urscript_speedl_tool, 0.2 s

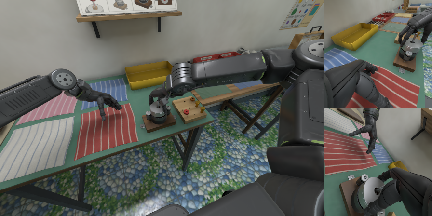R -15 369 371, 1 100 0, -73 0 68, 69, tips 13 -2 106, 20 81 107, 5 79 105, -8 36 47, -18 35 43. L -213 383 354, 39 83 -41, -35 -28 -90, 81, tips 13 10 103, 18 -89 104, 3 -90 105, -11 -90 102, -24 -88 86. Base. Head -20 45. Camera 467, 0 71 71, 100 0 0

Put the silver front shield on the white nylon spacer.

speedl(in_tool([0.000, 0.000, 0.011, 0.00, 0.00, 0.00]), a=5) # right
rq_move(85) # right
set_thumb([0.000, 0.000, 0.000]) # right
set_index([0.000, 0.000, 0.000]) # right
set_middle([0.000, 0.000, 0.000]) # right
set_ring([0.000, 0.000, 0.000]) # right
set_little([0.000, 0.000, 0.000]) # right
speedl(in_tool([0.000, 0.000, 0.000, 0.00, 0.00, 0.00]), a=5) # left
rq_move(0) # left
set_thumb([0.000, 0.000, 0.000]) # left
set_index([0.000, 0.000, 0.000]) # left
set_middle([0.000, 0.000, 0.000]) # left
set_ring([0.000, 0.000, 0.000]) # left
set_little([0.000, 0.000, 0.000]) # left
set_base([0.000, 0.000, 0.00])
set_head([0.00, 0.00])
